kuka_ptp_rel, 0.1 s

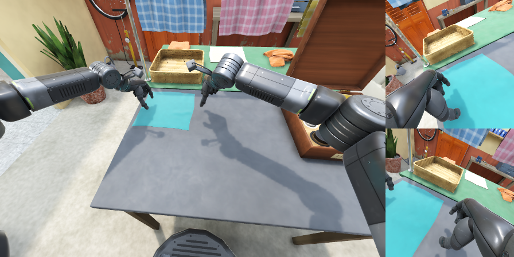R joints 94 18 -85 78 56 -62 72, 648 15 892, 3 28 -96, 100 0 3, 41, tips 15 8 124, 15 85 125, 6 44 74, -10 40 66, -21 39 60. L joints 104 47 -108 77 90 -39 37, 657 257 850, -2 -28 -96, -100 2 1, 41, tips 15 -8 124, 15 -85 126, 6 -43 74, -10 -40 66, -21 -39 59. Torso joints 205. Base. Head 5 42. Camera 143 9 1286, 64 6 -76, 9 -100 -1

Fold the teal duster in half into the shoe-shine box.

R: PTP_REL {A1 -0.70, A2 -3.27, A3 0.00, A4 -3.87, A5 -0.17, A6 0.43, A7 -0.57}
R: GRIP(41.5)
L: PTP_REL {A1 -0.53, A2 -0.36, A3 0.19, A4 -1.13, A5 0.45, A6 0.17, A7 -0.86}
